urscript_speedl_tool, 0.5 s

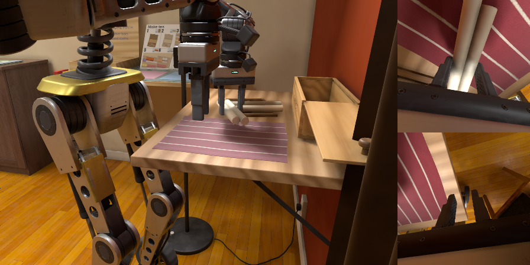R 3 150 515, 0 100 0, -25 0 -97, 28. L 87 224 773, 0 100 0, -99 0 -16, 41. Base. Camera 271, 0 35 94, 100 1 0

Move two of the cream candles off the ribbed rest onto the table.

speedl(in_tool([0.000, 0.000, 0.000, 0.00, 0.00, 0.00]), a=5) # right
rq_move(190) # right
speedl(in_tool([0.105, 0.057, 0.005, 0.00, 0.00, 0.69]), a=5) # left
rq_move(169) # left
set_base([0.000, 0.000, 0.000])
